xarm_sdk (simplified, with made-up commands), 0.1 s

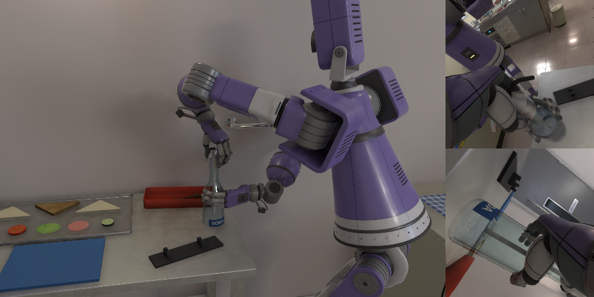R 442 122 893, 98 20 -2, -20 98 3, 64, tips 7 9 123, 18 88 125, 2 88 125, -14 84 122. L 428 122 1029, 0 0 -100, 100 -8 0, 38, tips 15 -20 124, 20 -75 126, 3 -72 125, -13 -67 122. Base. Camera -361 1037 1522, 60 -72 -35, -77 -64 2
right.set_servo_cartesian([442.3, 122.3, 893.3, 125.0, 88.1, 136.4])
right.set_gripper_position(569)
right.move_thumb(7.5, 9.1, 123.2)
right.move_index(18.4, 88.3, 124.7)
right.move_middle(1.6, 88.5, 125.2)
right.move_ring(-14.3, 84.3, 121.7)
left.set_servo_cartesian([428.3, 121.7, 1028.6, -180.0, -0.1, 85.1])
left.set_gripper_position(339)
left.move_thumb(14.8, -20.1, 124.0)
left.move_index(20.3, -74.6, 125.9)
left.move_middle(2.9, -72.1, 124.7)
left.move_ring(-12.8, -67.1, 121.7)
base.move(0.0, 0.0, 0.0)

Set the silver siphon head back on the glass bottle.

right.set_servo_cartesian([440.3, 121.1, 878.3, 184.1, 88.0, 195.6])
right.set_gripper_position(438)
right.move_thumb(17.9, 56.3, 110.9)
right.move_index(19.8, 61.3, 122.6)
right.move_middle(4.1, 74.2, 123.2)
right.move_ring(-12.4, 77.1, 121.4)
left.set_servo_cartesian([428.0, 121.7, 1027.0, -180.0, -0.1, 63.3])
left.set_gripper_position(209)
left.move_thumb(18.5, -63.0, 106.1)
left.move_index(19.8, -46.9, 117.7)
left.move_middle(4.4, -55.0, 117.7)
base.move(0.0, 0.2, 0.0)
